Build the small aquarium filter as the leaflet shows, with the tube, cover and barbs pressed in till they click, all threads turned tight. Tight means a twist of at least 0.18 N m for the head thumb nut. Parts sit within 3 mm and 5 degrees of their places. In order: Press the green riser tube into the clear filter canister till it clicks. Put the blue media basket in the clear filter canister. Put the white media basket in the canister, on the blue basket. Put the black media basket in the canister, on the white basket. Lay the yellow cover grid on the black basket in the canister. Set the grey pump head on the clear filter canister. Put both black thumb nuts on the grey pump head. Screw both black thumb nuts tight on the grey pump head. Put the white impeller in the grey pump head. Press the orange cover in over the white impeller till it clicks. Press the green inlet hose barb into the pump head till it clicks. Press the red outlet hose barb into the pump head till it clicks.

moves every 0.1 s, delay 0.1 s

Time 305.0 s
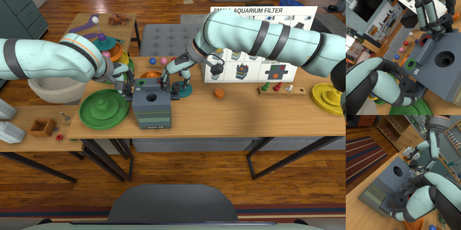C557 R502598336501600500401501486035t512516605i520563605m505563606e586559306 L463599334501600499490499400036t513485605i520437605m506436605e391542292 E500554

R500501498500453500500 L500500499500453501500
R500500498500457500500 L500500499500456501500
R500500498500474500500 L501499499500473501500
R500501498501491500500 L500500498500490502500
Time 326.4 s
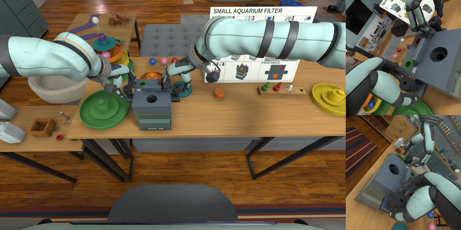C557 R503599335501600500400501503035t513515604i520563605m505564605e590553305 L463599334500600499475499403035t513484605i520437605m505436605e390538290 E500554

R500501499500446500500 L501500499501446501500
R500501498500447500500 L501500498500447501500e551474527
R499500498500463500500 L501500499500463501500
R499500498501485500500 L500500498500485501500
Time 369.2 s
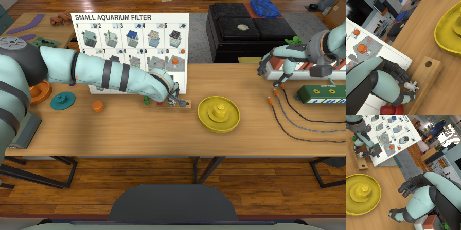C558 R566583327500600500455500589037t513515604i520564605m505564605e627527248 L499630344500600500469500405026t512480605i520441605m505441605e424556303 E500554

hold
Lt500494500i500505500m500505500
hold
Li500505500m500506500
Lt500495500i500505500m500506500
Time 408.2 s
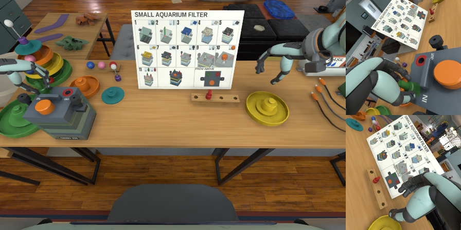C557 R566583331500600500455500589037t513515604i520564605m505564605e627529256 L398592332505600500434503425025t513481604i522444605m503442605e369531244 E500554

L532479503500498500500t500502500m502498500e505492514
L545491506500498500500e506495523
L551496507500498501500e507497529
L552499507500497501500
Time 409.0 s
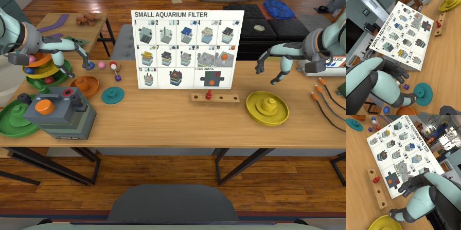C557 R566583331500600500455500589037t513515604i520564605m505564605e627529256 L437584338503600500439502421032t513483604i521439605m505439605e376527265 E500554

L551502506500497500500
L551503507
L551504507501498500500
L550505506501498500500
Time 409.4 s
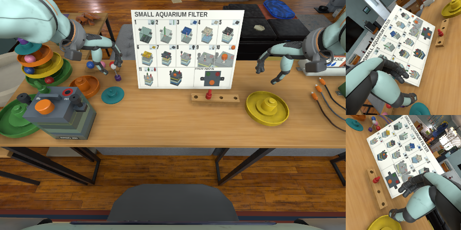C557 R566583331500600500455500589037t513515604i520564605m505564605e627528256 L460585342502600500441501419032t513483604i521439605m505439605e389523281 E500554

L550506506500498499500
L550506506500498499500
L550507506501498500500
L550508506501498500500e549500527
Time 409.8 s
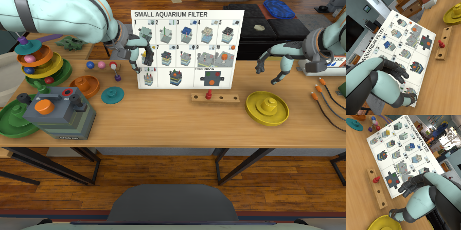C557 R566583331500600500455500589037t513515604i520564605m505564605e627528255 L482587345502600500443501418032t513483604i521439605m505439605e406523295 E500554

L550509506500497500500e551503524
L550510507
L549513507500498500500
L548515506501497500500
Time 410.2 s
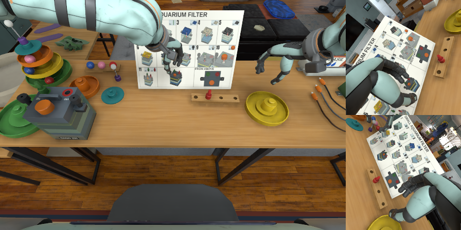C557 R566583331500600500455500589037t513515604i520564605m505564605e627528255 L505591349501600500446500416032t513483604i521439605m505439605e428525304 E500554

L547517506
L545520506500498499500
L542524506500497499500
L536528505501497500500
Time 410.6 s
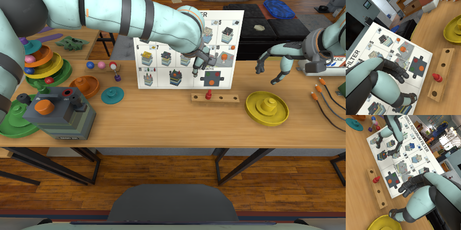C557 R566583331500600500455500589037t513515604i520564605m505564605e627528255 L526599352500600499449500414032t513483604i521439605m505439605e449533307 E500554

L525531503
L514530501e524525499
L505525500500499499500
L500519499
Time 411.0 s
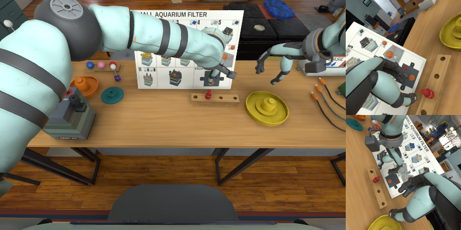C557 R566583331500600500455500589037t513515604i520564605m505564605e626528255 L537611354500600500450500413032t513483604i521439605m505439605e460542306 E500554

L498511499
hold
hold
hold
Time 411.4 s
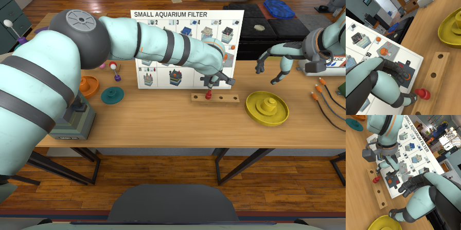C557 R566583331500600500455500589037t513515604i520564605m505564605e626528255 L537615354500600500451500413032t513483604i521439605m505439605e461544306 E500554

hold
hold
L496500497
hold
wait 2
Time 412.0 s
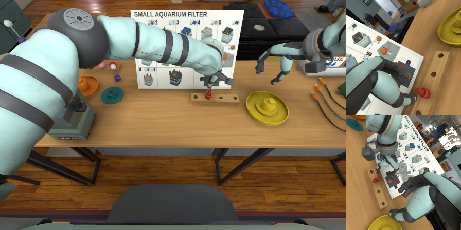C557 R566583331500600500455500589037t513515604i520564605m505564605e626528255 L537615354500600500451500413032t513483604i521439605m505439605e460544307 E500554

L498507499500499500500t500503500i499496500m501496500
L498515499
L498522499501499500500m500497500
L498525499
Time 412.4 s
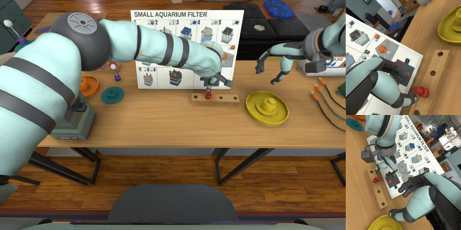C557 R566583331500600500455500589037t513515604i520564605m505564605e626528255 L536619355500600500452500412037t512486604i520436605m506436605e461548307 E500554

L499525498
L498522498
L498517497
L498511497
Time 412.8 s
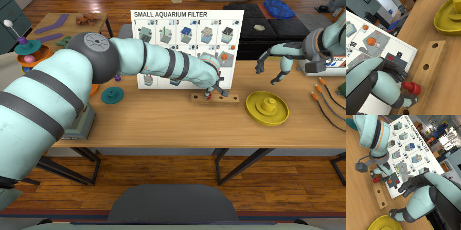C557 R566583331500600500455500589037t513515604i520564605m505564605e626528255 L536629355500600500452500412038t512486604i520435605m505435605e463555306 E500554

L499506497
hold
hold
L498500498
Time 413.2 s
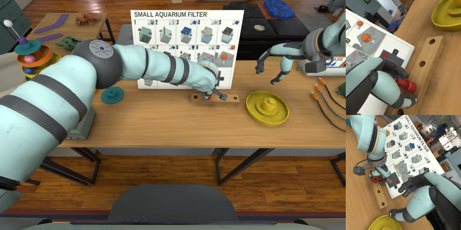C557 R566583331500600500455500589037t513515604i520564605m505564605e626528255 L536632355500600500452500412038t512486604i520435605m505436605e463556306 E500554

Lt500498500i500502500m500502500
Lt500495500i500504500m500504500
Lm500504500
Lt500496500i500504500m500504500
Lt500497500i500504500m500504500
Lt500497500i500504500m500504500
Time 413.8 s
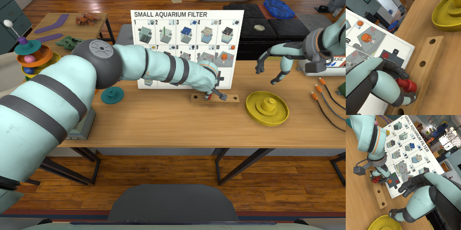C557 R566583331500600500455500589037t513515604i520564605m505564605e626528255 L536632355500600500452500412028t513481604i520441605m505441605e463556306 E500554

Lt500497500i500504500m500504500
Lt500497500i500504500m500504500
Lt500497500i500504500m500504500
Lt500497500i500504500m500504500
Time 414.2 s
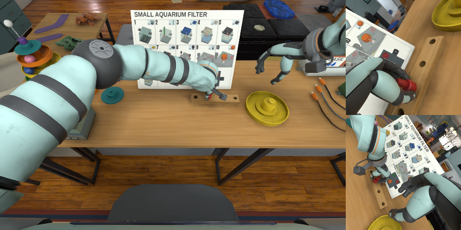C557 R566583331500600500455500589037t513515604i520564605m505564605e626528255 L536632355500600500452500412020t513478604i520445605m505446605e463556306 E500554

Lt500502500i500499500m500504500
Lt500497500i500501500m500501500
Lt501488497i500505498m500504498
Lt502483495i499508498m500505497
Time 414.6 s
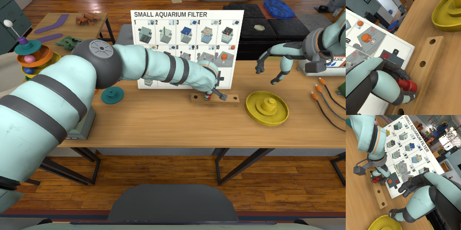C557 R566583331500600500455500589037t513515604i520564605m505564605e626528255 L536632355500600500452500412018t513478604i520446605m505447605e463556306 E500554

Lt501487497i499506499
Lt501487496i499507498
L498497497m500506498
L498488497
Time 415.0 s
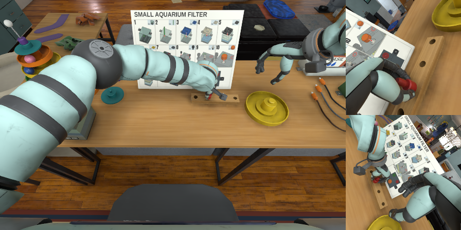C557 R566583331500600500455500589037t513515604i520564605m505564605e626528255 L536631355500600500452500412017t513476604i520446605m505448605e463556306 E500554

L498479498e500486501
L495471498500498500500
L491465496500495500500t501486496
L481462494500491500500t501485496i498508498m499507497
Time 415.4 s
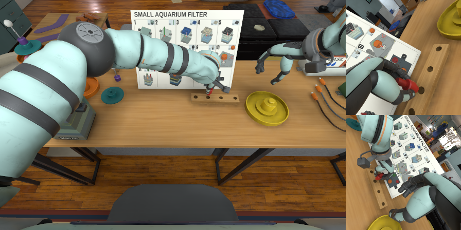C557 R566583331500600500455500589037t513515604i520564605m505564605e626528255 L535619354500600501456501410017t513476604i520446605m505448605e460545307 E500554

L470462492500489501500t502483494i498509497m499508496
L462466491499488501500t502481494i498510497m500509496e474466499
L457471490499488500500e471468497
L453476490500488500500e468471495
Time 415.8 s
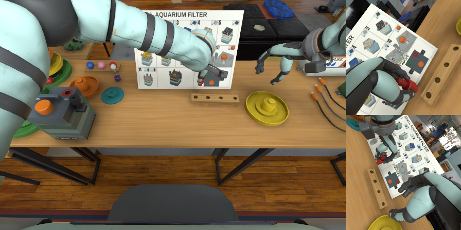C557 R566583331500600500455500589037t513515604i520564605m505564605e626528255 L520604351500600501472501404016t513476604i520446605m505448605e447529306 E500554

L451480489500488501500
L450482489499488501500
L450485489499488501500
L449487489499488501500
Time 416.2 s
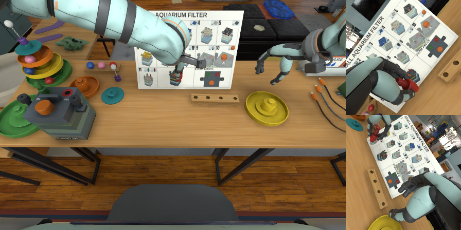C557 R566584331500600500455500589037t513515604i520564605m505564605e627529256 L499595347500600501489501401016t513476604i520446605m506448605e432518302 E500554

L448489489499487501500
L448491489500487500500
L448492489500488500500
L448493489499488501500
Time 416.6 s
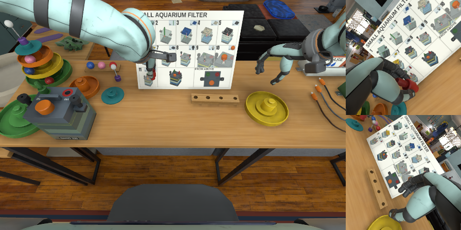C557 R566584331500600500455500589037t513515604i520564605m505564605e627529256 L477590343501600501508501400016t513476604i520446605m506448605e415512294 E500554

L448494489499488501500
L447495488500488501500e469494477
L447496488500488501500
L447496489499487501500
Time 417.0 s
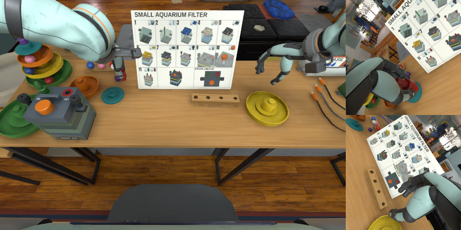C557 R566583331500600500455500589037t513515604i520564605m505564605e627529255 L454587338500600501525501403016t513476604i520446605m506448605e400509283 E500554

L447497489499487501500
L447499489500487501500
L447500489500486500500
L448502489499485500500
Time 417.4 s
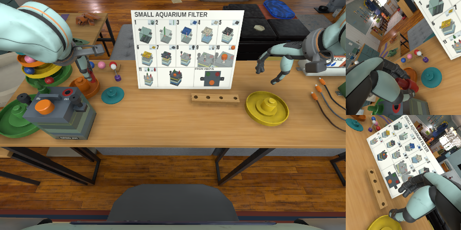C557 R566583331500600500455500589037t513515604i520564605m505564605e627529256 L432586334501600501544500410016t513476604i520446605m506448605e386512270 E500554

L452504490499485501500
L463505492500487501500e488512489
L475508494500489501500e494509498
L487512497500493501500t501484495i499509497m499507497e500505506
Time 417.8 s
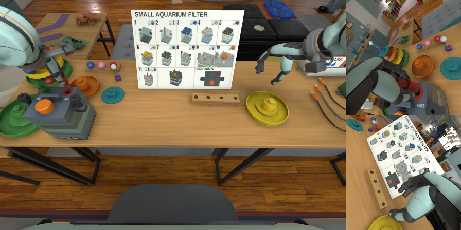C557 R566583331500600500455500589037t513515604i520564605m505564605e627529256 L416588331500600500561500421016t513476604i520446605m506448605e379517262 E500554

L496514499t501488497i499507498m499506498
L499510498
L500504498
Lt501487496
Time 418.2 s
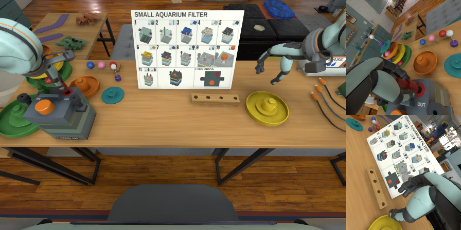C557 R566583331500600500455500589037t513515604i520564605m505564605e627529256 L415592331500600500563500422017t513476604i520446605m505448605e379518263 E500554

hold
hold
hold
L500501499
L501501499
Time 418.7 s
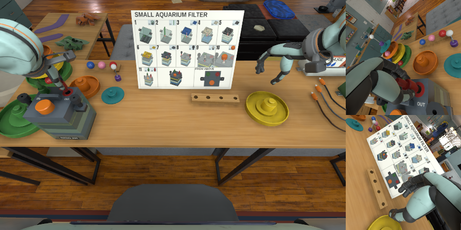C557 R566583331500600500455500589037t513515604i520564605m505564605e627529256 L415592331500600500563500422017t513476604i520446605m505448605e379518264 E500554

hold
hold
Lt501486495i499508497m500506497
Lt501485495
L499501499
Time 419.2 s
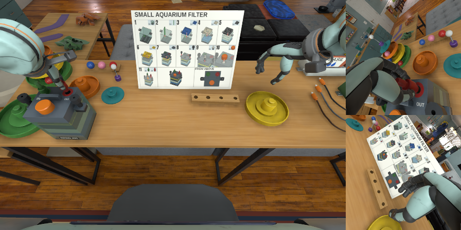C557 R566583331500600500455500589037t513515604i520564605m505564605e627529256 L415592331500600500563500422016t513476604i520446605m505448605e379518264 E500554

L497503499500500501500t501484495
L497505499i499509498m500507497
L499505499501500501500
L499505499
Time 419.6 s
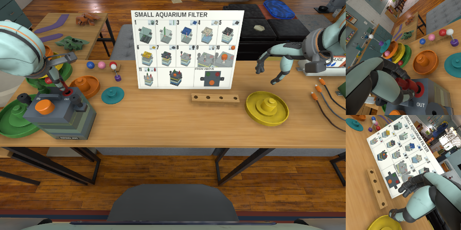C557 R566583331500600500455500589037t513515604i520564605m505564605e627529256 L415593331498600501563502422016t513476604i521446605m505448605e379519265 E500554

L499506498500500500500i498509497
L500506498
L500506498
L499507498t502482494
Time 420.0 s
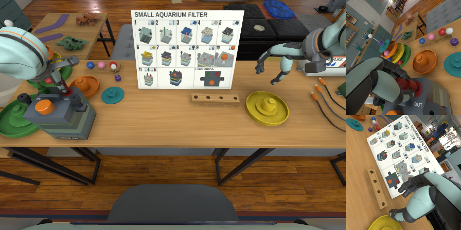C557 R566583331500600500455500589037t513515604i520564605m505564605e627529256 L415595331498600501563502422016t512476604i520446605m505448605e380519266 E500554

L499506499i498510497m500508497
L499506499
L499506498t502481494
L499505498
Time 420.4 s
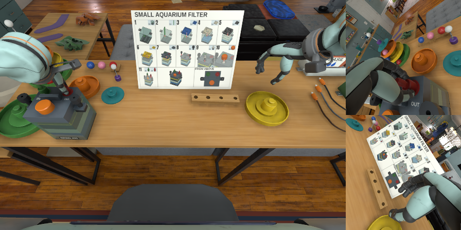C557 R566583331500600500455500589037t513515604i520564605m505564605e627529256 L415597331498600501563502422016t513476604i520446605m505448605e380520267 E500554

hold
L499501499
hold
hold
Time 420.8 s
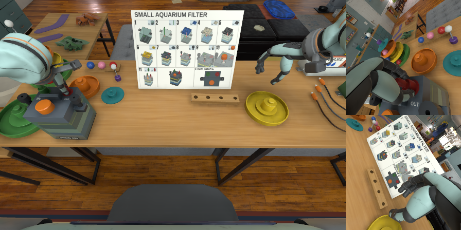C557 R566583331500600500455500589037t513515604i520564605m505564605e627529256 L415597332498600501563502422016t513476604i520446605m505448605e380520267 E500554

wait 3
L499503498
L499505498t503472488i498515494m500512494
L499507498t504470486i498516493m500514493
L499509498
